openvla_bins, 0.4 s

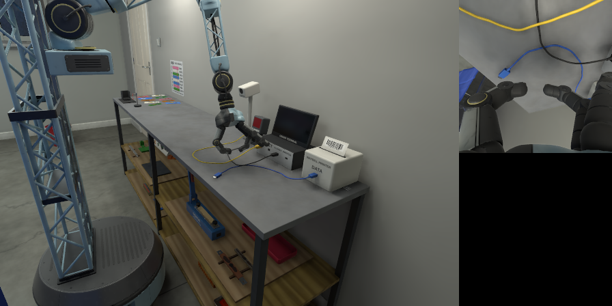R 24 -3 1039, 18 98 6, 97 -19 16, 28, tips 0 -27 158, 30 122 159, 0 24 160, -30 125 157. Camera 480, 2 -92 -38

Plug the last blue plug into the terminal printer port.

103 141 121 127 214 171 46 128 128 128 128 128 128 128 128 128 128 128 128
